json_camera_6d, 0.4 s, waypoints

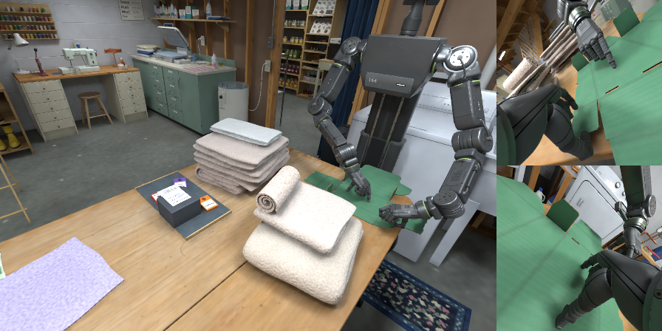R 486 131 1072, -2 87 50, 66 39 -64, 61, tips 13 -11 103, 13 86 104, 5 37 62, -8 34 55, -18 33 50. L 531 216 921, -23 78 58, 86 44 -25, 26, tips 12 -11 92, 14 -63 91, 5 -37 63, -8 -34 55, -18 -33 50. Base. Camera 654, 3 -86 -51
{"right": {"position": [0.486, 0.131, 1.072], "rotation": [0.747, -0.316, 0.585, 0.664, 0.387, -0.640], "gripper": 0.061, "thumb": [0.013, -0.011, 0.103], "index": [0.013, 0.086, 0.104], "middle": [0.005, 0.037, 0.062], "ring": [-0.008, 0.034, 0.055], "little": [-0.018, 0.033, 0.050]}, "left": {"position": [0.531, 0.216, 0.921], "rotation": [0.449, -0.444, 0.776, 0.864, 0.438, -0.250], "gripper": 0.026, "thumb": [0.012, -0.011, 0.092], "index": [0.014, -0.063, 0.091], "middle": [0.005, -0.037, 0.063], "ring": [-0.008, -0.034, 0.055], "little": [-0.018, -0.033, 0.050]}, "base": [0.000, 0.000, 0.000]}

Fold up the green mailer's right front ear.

{"right": {"position": [0.486, 0.140, 1.080], "rotation": [0.752, -0.316, 0.579, 0.658, 0.405, -0.634], "gripper": 0.045, "thumb": [0.018, 0.006, 0.107], "index": [0.013, 0.076, 0.106], "middle": [0.005, 0.037, 0.062], "ring": [-0.008, 0.034, 0.056], "little": [-0.018, 0.033, 0.050]}, "left": {"position": [0.513, 0.180, 0.922], "rotation": [0.448, -0.448, 0.774, 0.863, 0.443, -0.243], "gripper": 0.014, "thumb": [0.018, -0.023, 0.088], "index": [0.014, -0.063, 0.091], "middle": [0.005, -0.037, 0.063], "ring": [-0.008, -0.034, 0.055], "little": [-0.018, -0.033, 0.049]}, "base": [0.000, 0.000, 0.000]}
